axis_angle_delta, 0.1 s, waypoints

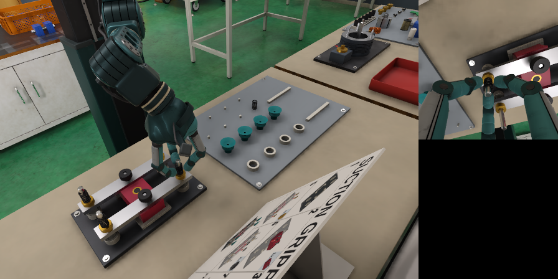R 457 -190 937, 0 0 -100, -82 -57 0, 21, tips 0 -19 152, 17 10 152, -16 9 152. Base. Camera 791 -424 1350, -53 53 -66, 74 67 -6

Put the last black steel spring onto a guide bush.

position: 0.0 0.0 0.0; gripper: 2.4; thumb: 0.0 -0.2 0.0; index: 0.1 0.1 0.0; middle: -0.1 0.0 0.0
base: 0.0 0.0 0.0
